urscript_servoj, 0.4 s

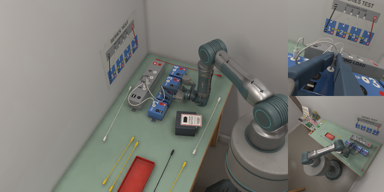R joints 27 80 100 141 91 0, 673 -149 97, 98 21 0, 21 -98 0, 7. Torso joints 313. Camera -12 893 1447, 41 -52 -75, -83 -56 -7
servoj([0.4652, 1.3917, 1.7527, 2.4665, 1.5795, -0.0038])
rq_move(235)
set_torso([0.313])

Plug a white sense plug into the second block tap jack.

servoj([0.4655, 1.4021, 1.7418, 2.4660, 1.5835, -0.0029])
rq_move(203)
